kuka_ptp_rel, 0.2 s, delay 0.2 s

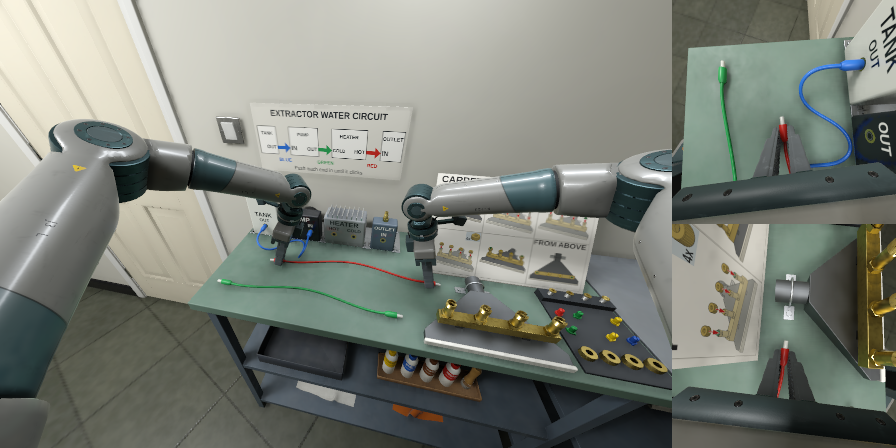R joints 106 34 -118 102 -84 86 -11, 585 -261 16, -8 -28 -95, -96 26 1, 13. L joints 108 20 -125 88 -80 77 -34, 669 191 15, 3 29 -96, 100 -9 0, 13. Torso joints 630. Camera 145 1 522, 82 1 -57, 2 -100 0

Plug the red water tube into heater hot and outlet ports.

R: PTP_REL {A1 1.40, A2 -0.12, A3 0.83, A4 1.89, A5 -2.04, A6 -0.37, A7 -9.28}
R: GRIP(0.0)
L: PTP_REL {A1 1.27, A2 0.80, A3 1.37, A4 2.50, A5 -2.11, A6 -1.41, A7 -9.04}
L: GRIP(0.0)
